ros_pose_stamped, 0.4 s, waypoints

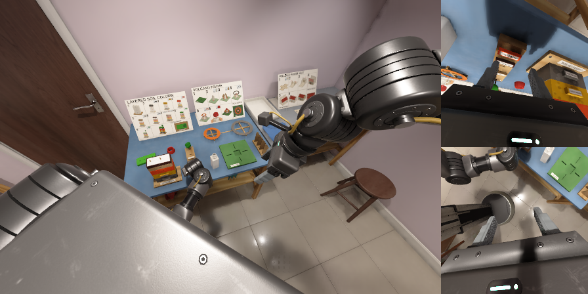R 373 35 482, -3 33 -94, 100 8 0, 74. L 451 411 71, 30 44 -84, -82 57 0, 60. Base. Head 28 50. Camera 118 36 840, 57 30 -77, 47 -88 0
right_pose: {position: {x: 0.3727, y: 0.0345, z: 0.4823}, orientation: {x: -0.668, y: -0.725, z: -0.113, w: 0.124}}
right_gripper: {position: 0.0740}
left_pose: {position: {x: 0.4512, y: 0.4114, z: 0.0714}, orientation: {x: -0.447, y: 0.850, z: 0.132, w: 0.246}}
left_gripper: {position: 0.0597}
base: {forward: 0.0000, left: 0.0000, turn_left: 0.000}
head: {pan: 0.487, tilt: 0.871}

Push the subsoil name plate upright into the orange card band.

right_pose: {position: {x: 0.3727, y: 0.0346, z: 0.4822}, orientation: {x: -0.668, y: -0.725, z: -0.113, w: 0.124}}
left_pose: {position: {x: 0.4677, y: 0.4089, z: 0.0558}, orientation: {x: -0.387, y: 0.904, z: 0.073, w: 0.167}}
